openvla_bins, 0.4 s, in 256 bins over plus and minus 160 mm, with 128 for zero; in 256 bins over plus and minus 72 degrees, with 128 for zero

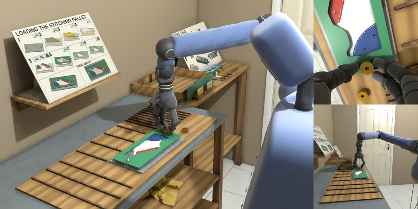R 43 101 1716, 3 92 39, -59 -30 75, 29, tips 0 -27 176, 15 25 178, -15 24 178. Base. Camera 826, -3 -92 -39

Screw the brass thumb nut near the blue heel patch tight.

129 128 128 126 79 107 53 128 127 128 128 128 128 128 128 128 128 128 128
